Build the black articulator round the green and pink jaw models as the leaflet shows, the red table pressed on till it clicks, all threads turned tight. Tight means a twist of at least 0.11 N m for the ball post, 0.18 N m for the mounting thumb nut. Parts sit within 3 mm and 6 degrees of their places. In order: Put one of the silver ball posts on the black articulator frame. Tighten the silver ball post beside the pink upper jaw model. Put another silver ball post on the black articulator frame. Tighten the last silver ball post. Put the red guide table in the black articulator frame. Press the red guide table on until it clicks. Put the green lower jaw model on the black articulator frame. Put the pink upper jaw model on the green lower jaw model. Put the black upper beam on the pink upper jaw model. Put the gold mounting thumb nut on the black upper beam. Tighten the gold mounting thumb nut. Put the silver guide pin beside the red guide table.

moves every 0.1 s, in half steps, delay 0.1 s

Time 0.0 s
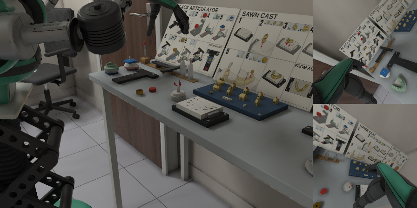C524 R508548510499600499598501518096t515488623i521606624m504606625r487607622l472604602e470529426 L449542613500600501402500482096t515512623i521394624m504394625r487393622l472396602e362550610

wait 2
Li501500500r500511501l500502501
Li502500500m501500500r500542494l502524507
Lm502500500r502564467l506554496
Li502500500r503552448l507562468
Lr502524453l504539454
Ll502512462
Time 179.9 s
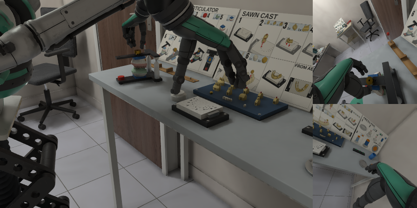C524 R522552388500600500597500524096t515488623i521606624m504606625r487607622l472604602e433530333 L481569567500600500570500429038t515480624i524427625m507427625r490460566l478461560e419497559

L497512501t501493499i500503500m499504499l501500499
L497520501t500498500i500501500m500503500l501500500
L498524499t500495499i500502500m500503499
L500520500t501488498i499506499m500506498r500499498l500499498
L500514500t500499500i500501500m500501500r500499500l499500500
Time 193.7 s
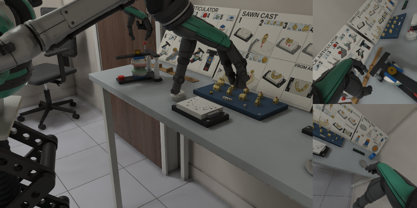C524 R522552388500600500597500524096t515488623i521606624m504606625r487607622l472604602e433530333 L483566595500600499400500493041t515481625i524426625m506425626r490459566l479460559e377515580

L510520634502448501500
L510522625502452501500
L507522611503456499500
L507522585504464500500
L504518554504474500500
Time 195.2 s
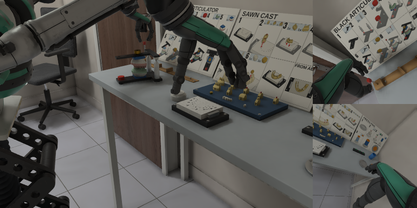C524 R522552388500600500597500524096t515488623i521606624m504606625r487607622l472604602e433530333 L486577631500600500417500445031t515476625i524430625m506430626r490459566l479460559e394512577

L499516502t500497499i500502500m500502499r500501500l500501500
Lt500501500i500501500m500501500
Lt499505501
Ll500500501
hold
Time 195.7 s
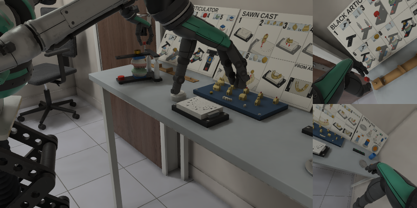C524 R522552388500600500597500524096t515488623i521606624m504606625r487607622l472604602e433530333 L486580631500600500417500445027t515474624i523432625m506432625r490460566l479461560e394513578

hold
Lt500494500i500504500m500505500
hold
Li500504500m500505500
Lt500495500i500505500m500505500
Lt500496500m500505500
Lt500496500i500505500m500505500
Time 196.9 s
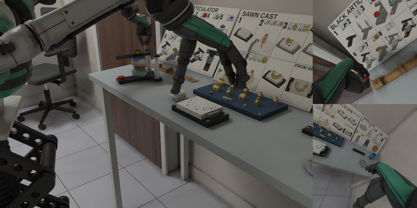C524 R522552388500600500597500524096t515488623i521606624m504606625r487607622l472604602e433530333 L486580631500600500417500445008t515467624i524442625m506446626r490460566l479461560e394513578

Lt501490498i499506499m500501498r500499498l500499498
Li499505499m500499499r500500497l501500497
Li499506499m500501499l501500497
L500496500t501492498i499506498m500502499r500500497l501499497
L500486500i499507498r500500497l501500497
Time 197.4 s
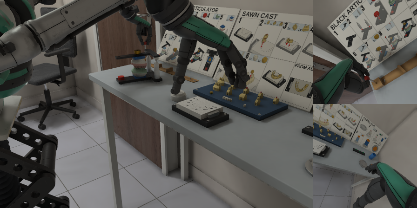C524 R522552388500600500597500524096t515488623i521606624m504606625r487607622l472604602e433530333 L486580631500600500417500445005t515464624i524441626m506446624r490460563l479461557e394513578

L501468498r500500497l500500498
L500450496t502492498r500500497l500500498
L495434485500502500500m500501500r500500497l500500498
L489426468500506500500t502491498l500499498
L482428443500512500500t502491497i498508497r500499498l500499498
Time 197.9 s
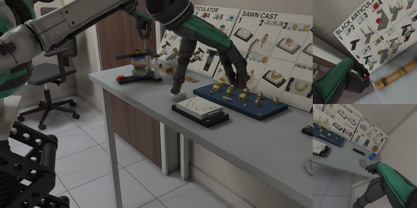C524 R522552388500600500597500524096t515488623i521606624m504606625r487607622l472604602e433530333 L485569630500600500416500445004t514463624i525441626m506447624r491460559l479460553e389509577

L475438419500518500500t502490497m500502499
L469450401500522500500i498509497l500499499
L465460389500524500500r499499499l500499499e422532507
L462468385500526500500t503490497e430552508
L462474385500526500500r499499499e447600513
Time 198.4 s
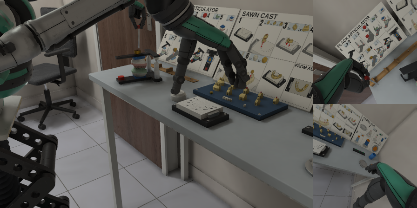C524 R522552388500600500597500524096t515488623i521606624m504606625r487607622l472604602e433530333 L478556608501600501409502459004t514463624i525442626m506447624r490459557l478459551e371514579

L464476386500526500500e486652514
L464476386500526500500e509654504
L459478388501524503500i497510497m500501500r500498499e513612494
L457478388501524503500e507558492
L459482393501524503500
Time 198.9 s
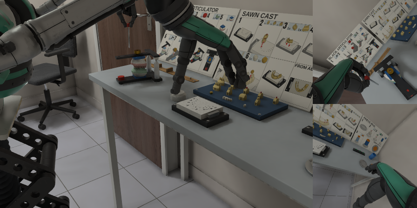C524 R522552388500600500597500524096t515488623i521606624m504606625r487607622l472604602e433530333 L468550580502600503402503479003t515463624i525441626m506448624r490457556l478458551e370545580

L466488408499520502500
L474496431499516502500
L484504459
L493508480
L497504492497502501500
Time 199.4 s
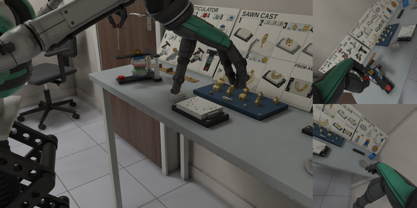C524 R522552388500600500597500524096t515488623i521606624m504606625r487607622l472604602e433530333 L462548562502600503400502492004t515463624i524441626m506448624r490457556l478458551e370549579

Li498511496m500499500
hold
hold
L499504502
L497510501497500497500
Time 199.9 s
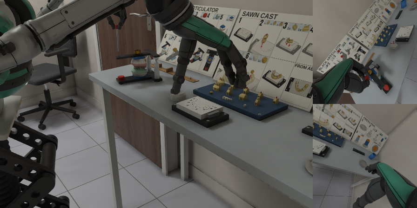C524 R522552388500600500597500524096t515488623i521606624m504606625r487607622l472604602e433530333 L462548561502600502400502493004t515463624i525442626m506447624r490457556l478458551e370550578

L497516503496500494500
L494518504495500491500
L494516504497500492500
L497512503498500495500
Lt504490497
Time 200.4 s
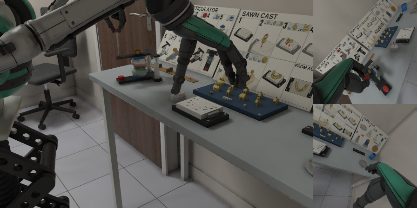C524 R522552388500600500597500524096t515488623i521606624m504606625r487607622l472604602e433530333 L461552562507600499400507493004t515463624i525442626m506447624r490457556l478458551e369559575

hold
hold
L500502500498500499500t504492497i497509496m500499501
L500506500t504493498i498508497
L500510500
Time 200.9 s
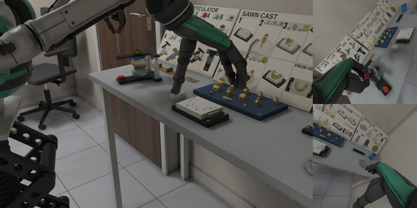C524 R522552388500600500597500524096t515488623i521606624m504606625r487607622l472604602e433530333 L461553562508600498401508493004t515463624i524442626m506447625r490457556l478458551e369561574

L500508500t503493498
L500506500
L500498500t503492498
hold
hold
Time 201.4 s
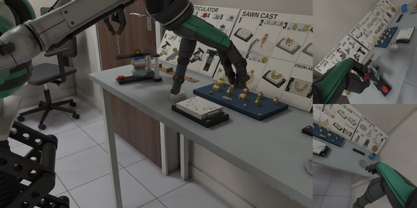C524 R522552388500600500597500524096t515488623i521606624m504606625r487607622l472604602e433530333 L461554562508600498401508493005t516464624i525442626m506446625r490457556l478458551e369562574

Lm500503498
hold
hold
Lt502493498m500499500
L500498500
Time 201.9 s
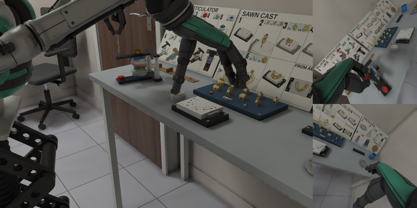C524 R522552388500600500597500524096t515488623i521606624m504606625r487607622l472604602e433530333 L461554562508600498401508493004t516464624i525442626m506448624r490457556l478458551e369562574

L500494500
L500492500
L500486500
L498484499
L498484499
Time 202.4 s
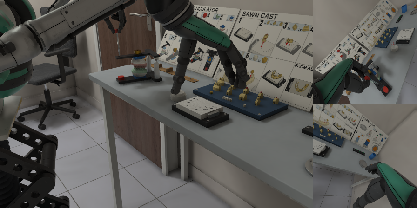C524 R522552388500600500597500524096t515488623i521606624m504606625r487607622l472604602e433530333 L461552562508600498401508493005t516464624i525442626m506447624r490457556l478458551e370560575

L500488500
hold
hold
hold
L500502500
L498504499501500503500
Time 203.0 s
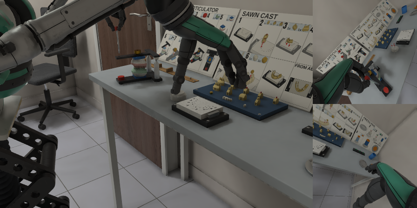C524 R522552388500600500597500524096t515488623i521606624m504606625r487607622l472604602e433530333 L461550562508600498401508493005t516464624i525442626m506447624r490457556l478458551e370559575

L499508497503500503500
L499510497
L501510498504500502500m500499501r500500501
L500508500
hold
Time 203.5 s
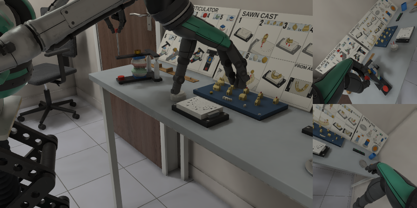C524 R522552388500600500597500524096t515488623i521606624m504606625r487607622l472604602e433530333 L461553562506600500400506493005t516464624i525442626m506446625r490457556l478458551e369559575

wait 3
L499500502
L501502503
L501504503
L499504502
L499504502
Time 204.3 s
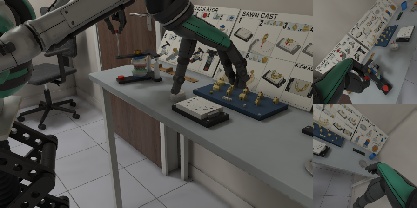C524 R522552388500600500597500524096t515488623i521606624m504606625r487607622l472604602e433530333 L461553562506600500400506493005t516464624i525442626m506446625r490457557l478458551e369559575

L500504500
L500504500
L498504499
L498504499
L500504500
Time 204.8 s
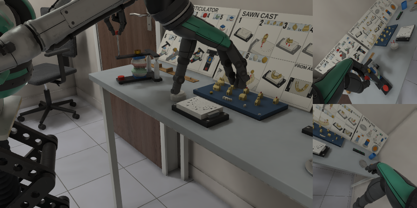C524 R522552388500600500597500524096t515488623i521606624m504606625r487607622l472604602e433530333 L461554563506600500400506493005t516464624i525442626m506446625r490457557l478458551e369560575

L500504500
hold
hold
L500500500
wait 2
L500508500
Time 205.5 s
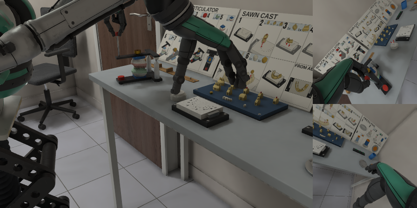C524 R522552388500600500597500524096t515488623i521606624m504606625r487607622l472604602e433530333 L461556562506600500400506493005t516464624i525442626m506446625r490457557l478458551e369561574

L499520497503500499500
L499538497504500500500
L500552496
L499562497
L498562499
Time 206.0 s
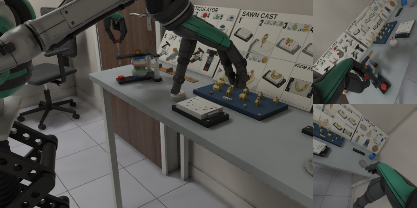C524 R522552388500600500597500524096t515488623i521606624m504606625r487607622l472604602e433530333 L461566562506600502400506494005t516464624i525442626m506446625r490457557l478458551e366568570

L500548500t501493498
L500530500
L500512500
hold
hold
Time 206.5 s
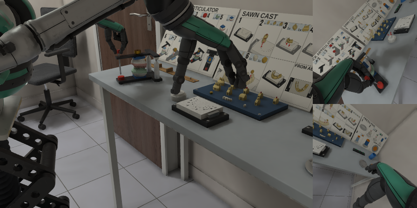C524 R522552388500600500597500524096t515488623i521606624m504606625r487607622l472604602e433530333 L461573562506600502400506494005t515464624i525442626m506446625r490457557l478458551e363572567

L500500500
L500502500
L499506502498498499500
L499506502
L500506500498500499500
L500504500
L500504500
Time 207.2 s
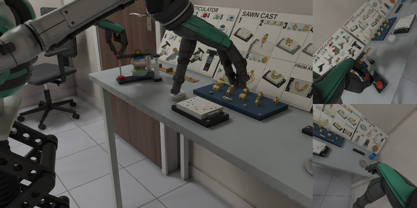C524 R522552388500600500597500524096t515488623i521606624m504606625r487607622l472604602e433530333 L461575562506600501400506493005t515464624i525442626m506446625r490457557l478458551e363573566

L500504500
hold
hold
L500500500t503492498m500501500r500500499
hold
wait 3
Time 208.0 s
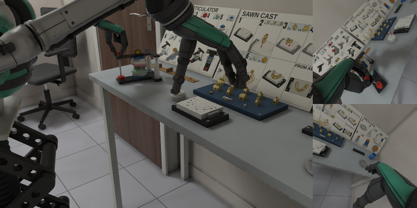C524 R522552388500600500597500524096t515488623i521606624m504606625r487607622l472604602e433530333 L461575562506600501400506493006t514465625i525441626m506446625r490457556l478458551e362573566

hold
Lt501496499i499504499
Lt499500500i500501500
Lt500501500i500499500m500499500
Lt500502500i500498500m500498500
Lt501502500i500498500m500497500
L500498500t501503500i500497500m500496500
Lt500508500i499493499m500489500r500502503l500501503
Lm500489500r500503504
Lr500502506l501502506
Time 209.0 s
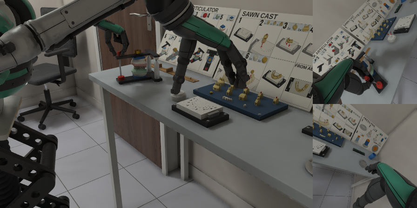C524 R522552388500600500597500524096t515488623i521606624m504606625r487607622l472604602e433530333 L461575562506600501400506493022t515472625i524434625m506436625r490459558l478459553e362573566

hold
Ll500500503
Lr500500502l500500502
Lr500500502l500500502
Lr500500502
L499494502r500500502
L499484502l500500501
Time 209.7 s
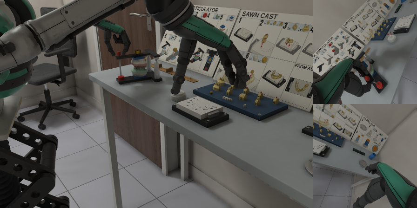C524 R522552388500600500597500524096t515488623i521606624m504606625r487607622l472604602e433530333 L461575562506600501400506493026t515474625i524432625m506433625r490459564l478461559e362573566

L501470513500498500500
L506454533499498502500r500500501
L511442558500496504500
L516438584500492506500
L518440598500490506500
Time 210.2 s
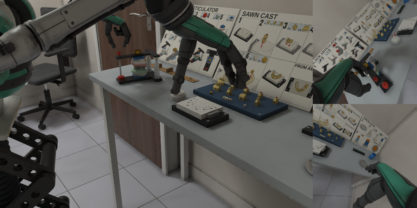C524 R522552388500600500597500524096t515488623i521606624m504606625r487607622l472604602e433530333 L463565570504600501401505491026t515474625i524432625m506433625r490460566l478461560e368564573

L518444600498492506500
L514454583498494504500
L511468558501494503500
L506482533
hold
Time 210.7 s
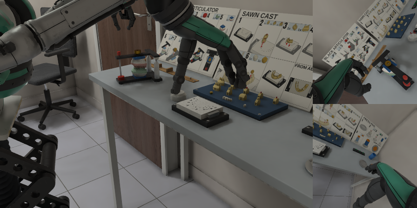C524 R522552388500600500597500524096t515488623i521606624m504606625r487607622l472604602e433530333 L466553591500600500401500484026t515474625i524432625m506433625r490460566l478461560e371549579

hold
L500500500500500500500
hold
hold
hold
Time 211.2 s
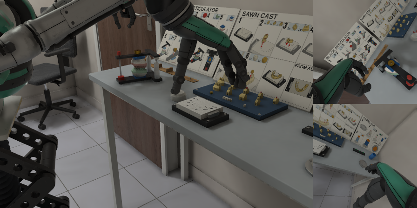C524 R522552388500600500597500524096t515488623i521606624m504606625r487607622l472604602e433530333 L466553592500600500401500484026t515474625i524432625m506433625r490460566l478461560e371548579

hold
L501500498
L502500496
hold
hold
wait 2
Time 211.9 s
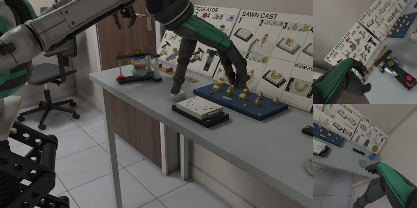C524 R522552388500600500597500524096t515488623i521606624m504606625r487607622l472604602e433530333 L466553591500600500401500484026t515474625i524432625m506433625r490460566l478461560e371548579

hold
hold
hold
hold
hold
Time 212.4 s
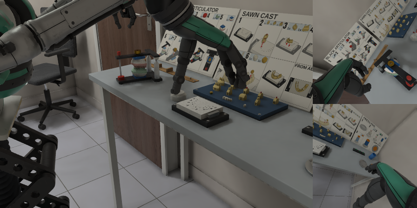C524 R522552388500600500597500524096t515488623i521606624m504606625r487607622l472604602e433530333 L466553591500600500401500484026t515474625i524432625m506433625r490460566l478461560e371548579

done
